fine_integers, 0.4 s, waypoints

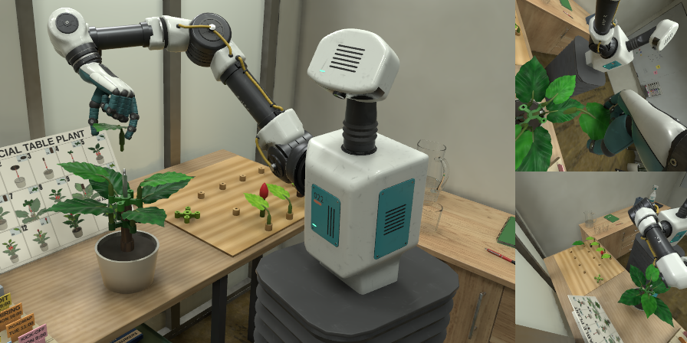R 394 -341 419, 21 23 -95, -75 67 0, 38, tips 16 10 124, 15 80 125, 6 45 64, -10 43 57, -22 41 52. Base. Camera 770 722 823, -53 -75 -40, -83 55 6
39416,-34138,41892,-11620,25995,1878,3777,1606,967,12445,1509,8036,12532,614,4452,6393,-1024,4250,5721,-2157,4091,5216,0,0,0

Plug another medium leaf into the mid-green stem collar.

40452,-33729,32741,-12022,25965,2157,2293,1603,1665,12446,1599,7286,12495,615,4457,6390,-1035,4272,5688,-2111,4071,5254,0,0,0
